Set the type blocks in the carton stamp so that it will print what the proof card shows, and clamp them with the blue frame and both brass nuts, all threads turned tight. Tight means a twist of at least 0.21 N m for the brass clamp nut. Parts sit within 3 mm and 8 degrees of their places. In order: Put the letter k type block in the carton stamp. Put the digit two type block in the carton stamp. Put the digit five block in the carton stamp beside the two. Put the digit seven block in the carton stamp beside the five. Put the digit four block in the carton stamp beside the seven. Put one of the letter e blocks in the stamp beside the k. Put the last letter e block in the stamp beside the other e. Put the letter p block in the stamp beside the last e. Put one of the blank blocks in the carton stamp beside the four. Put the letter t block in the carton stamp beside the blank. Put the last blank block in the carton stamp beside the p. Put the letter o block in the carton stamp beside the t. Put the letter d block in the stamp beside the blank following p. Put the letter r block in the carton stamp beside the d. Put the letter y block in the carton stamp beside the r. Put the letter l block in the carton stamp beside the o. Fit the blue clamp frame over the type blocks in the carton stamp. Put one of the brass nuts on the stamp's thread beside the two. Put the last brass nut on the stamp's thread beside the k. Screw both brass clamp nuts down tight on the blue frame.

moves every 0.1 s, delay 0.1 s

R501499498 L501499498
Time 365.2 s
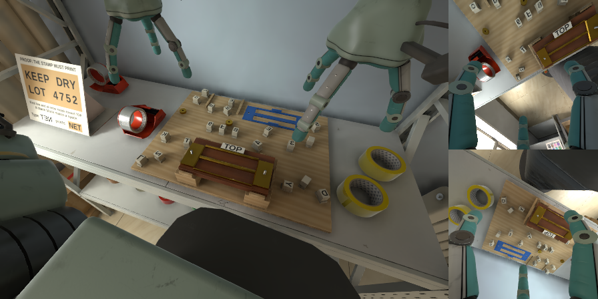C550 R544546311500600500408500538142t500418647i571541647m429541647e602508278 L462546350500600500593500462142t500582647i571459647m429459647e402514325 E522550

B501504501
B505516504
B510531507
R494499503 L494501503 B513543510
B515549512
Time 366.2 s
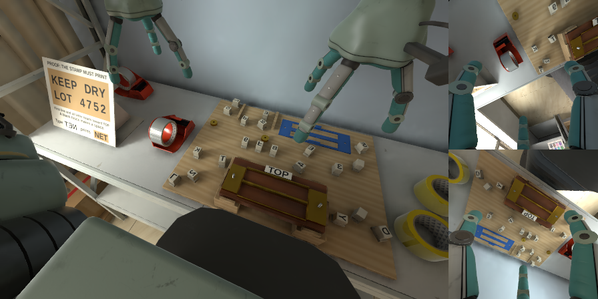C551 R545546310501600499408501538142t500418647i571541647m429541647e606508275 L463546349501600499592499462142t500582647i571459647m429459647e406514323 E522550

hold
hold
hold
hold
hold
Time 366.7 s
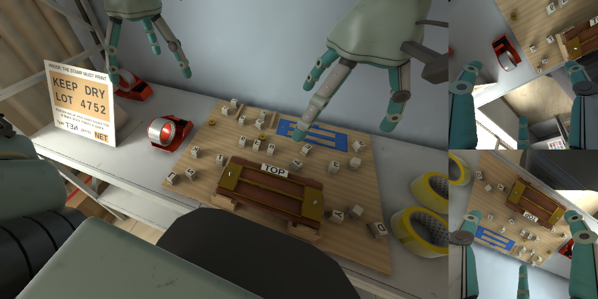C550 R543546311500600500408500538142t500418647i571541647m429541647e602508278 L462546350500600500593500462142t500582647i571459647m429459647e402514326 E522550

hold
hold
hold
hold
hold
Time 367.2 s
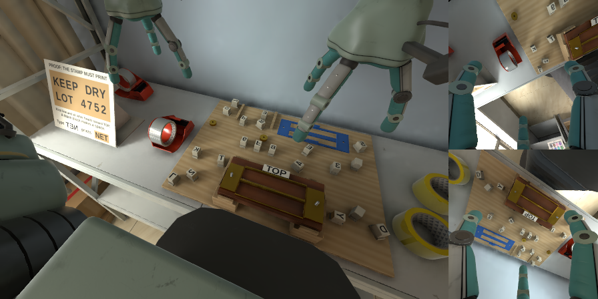C550 R544546310500600500408500538142t500418647i571541647m429541647e602508278 L462546350500600500592500462142t500582647i571459647m429459647e402514325 E522550

hold
R500497499 L500497499
R501491498e500493500 L501490498e502492502
R502482497e500484500 L502481497e502483502
R502474497e500476501 L502473497e502475502
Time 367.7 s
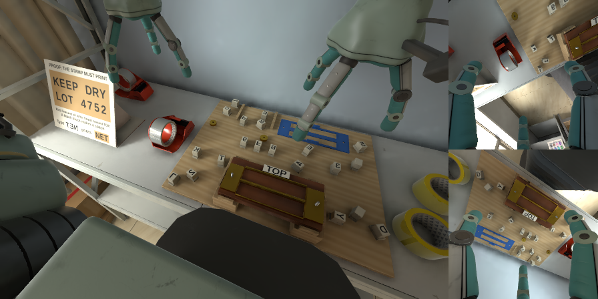C550 R544546310500600499408500538142t500418647i571541647m429541647e602508278 L462545350500600499592500462142t500582647i571459647m429459647e402514325 E522550

R501473498e500474501 L501472498e501473502
R500478499e500479502 L500478498e501478502
R500487499 L500487499
hold
hold
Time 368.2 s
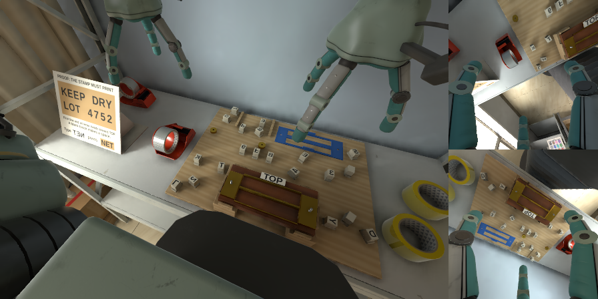C550 R544547311500600500408500538142t500418647i571541647m429541647e602508278 L462546350500600500593500462142t500582647i571459647m429459647e402514325 E522550

hold
hold
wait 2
E491502
E468506
E439510
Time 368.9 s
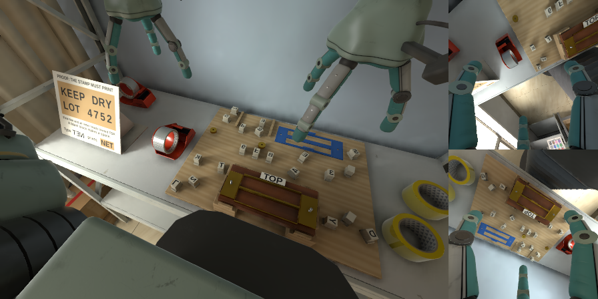C550 R543546311500600500407500538142t500418647i571541647m429541647e602508278 L461546350500600500593500462142t500582647i571459647m429459647e402514325 E522550

E419514
E421513
E445510
hold
hold
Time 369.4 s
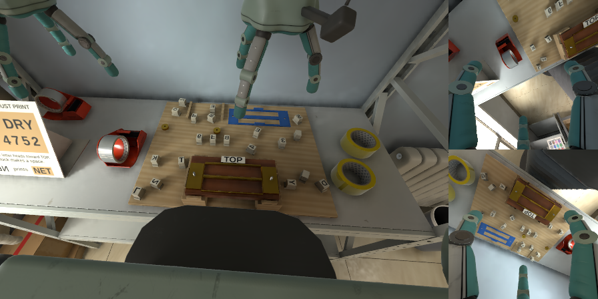C554 R515545322500600500400500505142t500418647i571541647m429541647e581507311 L425545332500600500600500495142t500582647i571459647m429459647e377513288 E502554

hold
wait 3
Lt500497499i498501499m502501499
Lt500492503i491505503m509505503
Lt500483505i481511506m519511506
Lt500481505i481511505m519511505
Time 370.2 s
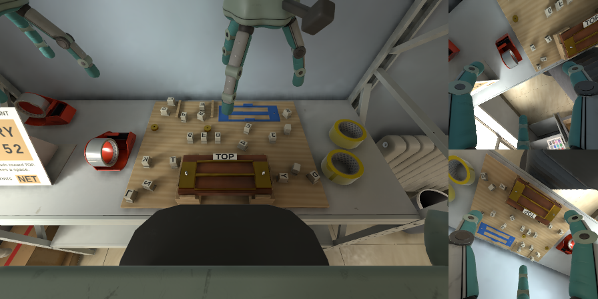C554 R512545322500600500400500501142t500418647i571541647m429541647e578507314 L421545329500600500600500499138t500577648i567462648m433462648e375513284 E500554

Lt500487503i481511504m519511504
Lt500492501i481511502m519511502
Lt500494500i481511500m519511500
Lt500494499i481511499m519511499
Lt500493499i481511497m519511497
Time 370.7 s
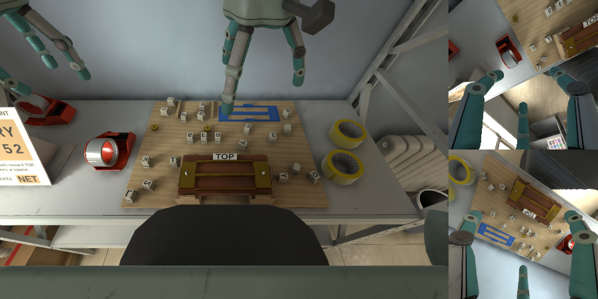C554 R512545322500600500400500501142t500418647i571541647m429541647e578507314 L421545329500600500600500499080t500558652i537478653m463478653e375513284 E500554

Lt500491498i482511496m518511496
Lt500489497i483510495m517510495
Lt500489496i488507496m512507496
Lt500491497
hold
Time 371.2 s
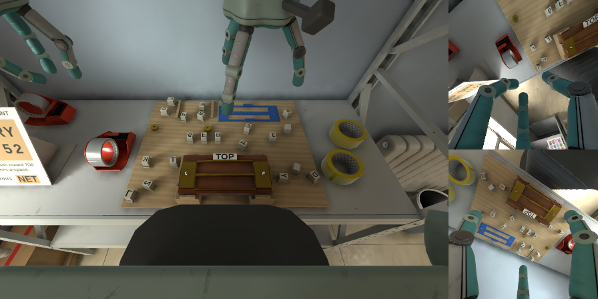C554 R512545322500600500400500501142t500418647i571541647m429541647e578507314 L421545329500600500600500499034t500543648i514492647m486492647e375513284 E500554

hold
hold
L502497497
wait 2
L502498498
hold
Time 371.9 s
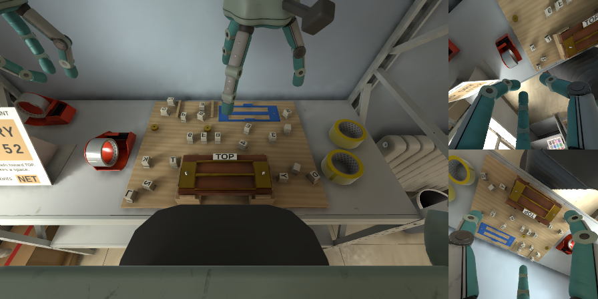C554 R512545322500600500400500501142t500418647i571541647m429541647e578507314 L421544328500600500600500499029t500540647i512493647m488493647e375513283 E500554

hold
Rt500500499i498499500m502499500
Rt500513504i486492505m514492505
Rt500517505i481489506m519489506
Rt500518505i481489505m519489505
Rt500512502i481489503m519489503
Rt500507500i481489501m519489501
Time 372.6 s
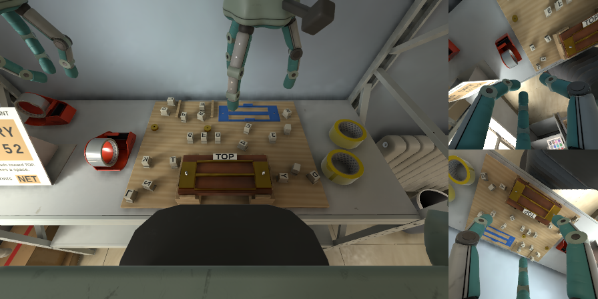C554 R512545322500600500400500501108t500435651i552530652m448530652e578507314 L422544328500600500600500499029t500540647i512493647m488493647e375513283 E500554

Rt500506500i481489500m519489500
Rt500507499i481489498m519489498
Rt500509499i481489497m519489497
Rt500510498i482489495m518489495
Rt500511497i484491495m516491495
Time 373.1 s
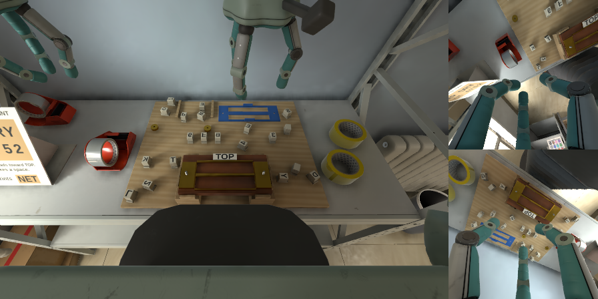C554 R512545322500600500400500501058t500447651i525514651m475514651e578507314 L422544328500600500600500499029t500540647i512493647m488493647e375513283 E500554

Rt500511496
Rt500508497
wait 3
R502498497
hold
hold
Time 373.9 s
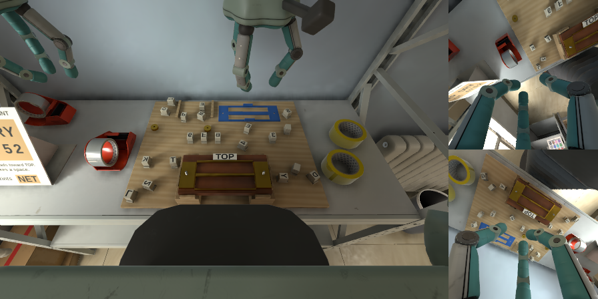C554 R512545322500600500400500501029t500460647i512507647m488507647e578507314 L421544328500600500600500499029t500540647i512493647m488493647e375513283 E500554

hold
hold
R503506503500498500500 L503507499500497500500
R504515509500495500500 L506516498500492500500
R506529517500490500500 L509531498500484500500
R507540524500484500500 L512543498500476500500
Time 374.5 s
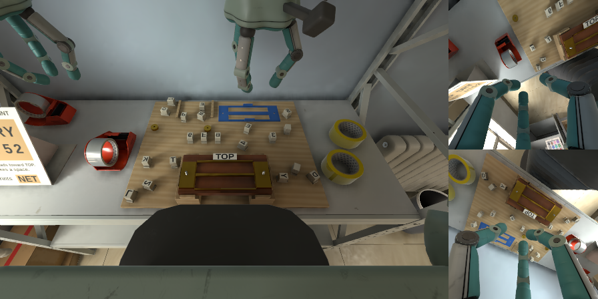C554 R512547323500600500400500499029t500460647i512507647m488507647e579508314 L422546328500600500600500502029t500540647i512493647m488493647e375514284 E500554

R508551531500477500500 L515553498500466500500
R509557535500472501500 L516559497500459500500
R509561537501467501500 L517560496500454500500
R510562538501464501500 L516559496501452500500
R510563538501462500500 L516557496501451500500
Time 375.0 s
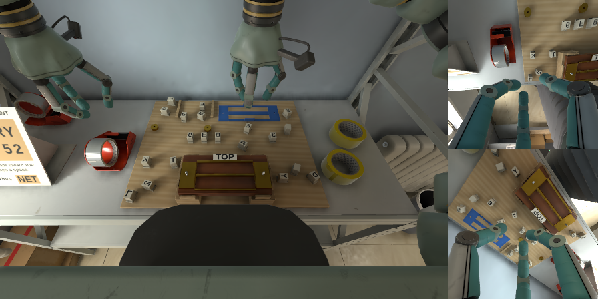C554 R515567336500600499405500467029t500460647i512507647m488507647e582520318 L427568328500600499588500547029t500540647i512493647m488493647e372529289 E500554

R510563538501462500500 L516557497501451500500
R510563538501464500500 L516559497500451500500
R510562537501466500500 L517561497500452500500
R509558535501472500500 L517560496500457500500
R508552531501477501500 L515555496500465500500
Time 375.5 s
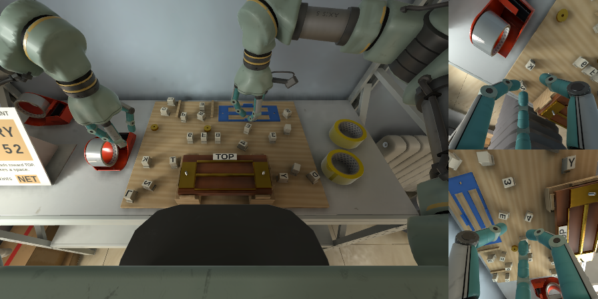C554 R519594352500600499435499424029t500460647i512507647m488507647e583534322 L433593327499600500537500593029t500540647i512493647m488493647e373547294 E500554

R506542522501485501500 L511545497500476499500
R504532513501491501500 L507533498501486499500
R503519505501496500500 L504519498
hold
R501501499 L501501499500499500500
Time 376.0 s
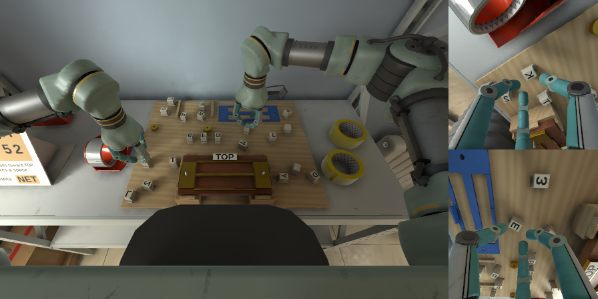C554 R521612361500600499454499411029t500460647i512507647m488507647e581544324 L438612326500600500503500600029t500540647i512493647m488493647e375560295 E500554

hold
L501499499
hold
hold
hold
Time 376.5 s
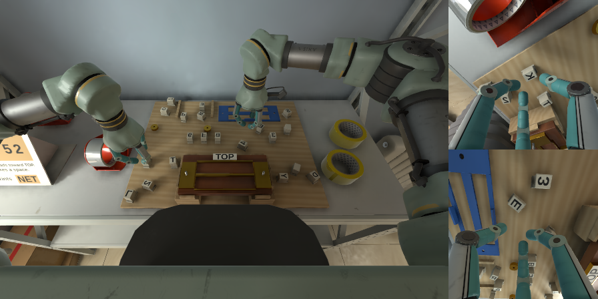C554 R521613362500600500454500411029t500460647i512507647m488507647e581545324 L438612326500600500502500600029t500540647i512493647m488493647e375560295 E500554

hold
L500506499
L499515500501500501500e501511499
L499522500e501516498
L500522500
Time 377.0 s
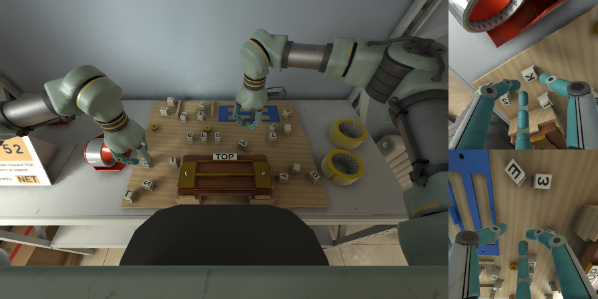C554 R521613362500600500454500411029t500460647i512507647m488507647e581545324 L437614326500600500502500600029t500540647i512493647m488493647e375562295 E500554

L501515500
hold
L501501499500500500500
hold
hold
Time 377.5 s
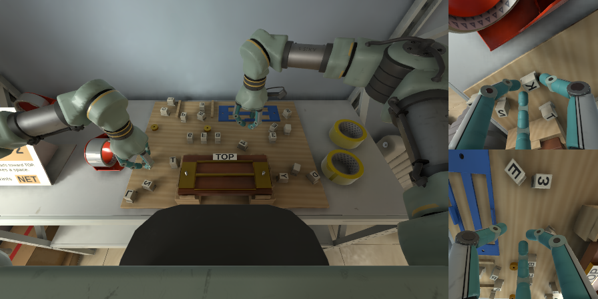C554 R521613362500600500454500411029t500460647i512507647m488507647e581545324 L437621326500600500502500600029t500540647i512493647m488493647e375566294 E500554

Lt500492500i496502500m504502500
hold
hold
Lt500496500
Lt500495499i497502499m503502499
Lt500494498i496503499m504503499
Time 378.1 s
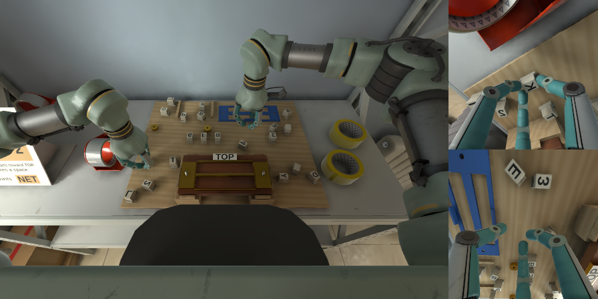C554 R521613362500600500454500411029t500460647i512507647m488507647e581545324 L437621326500600500502500600021t500533647i510494647m490494647e375566294 E500554

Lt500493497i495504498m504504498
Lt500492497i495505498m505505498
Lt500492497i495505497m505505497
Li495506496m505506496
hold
